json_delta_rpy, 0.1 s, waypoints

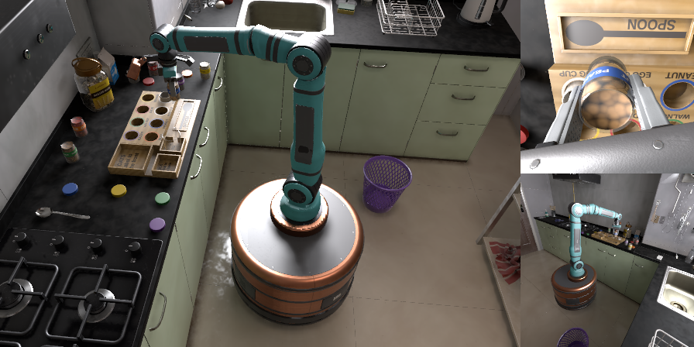R 212 562 940, 1 0 -100, -95 -31 -1, 46. Base. Camera -1121 21 1953, 68 9 -73, 15 -99 2

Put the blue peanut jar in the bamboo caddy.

{"arm": {"position": {"x": -99.1, "y": 36.2, "z": -7.6}, "rotation": {"roll": 0.1, "pitch": 0.7, "yaw": 7.1}, "grip": 0.39}, "base": {"forward": -0.3, "left": 0.2, "turn_left": -0.1}}
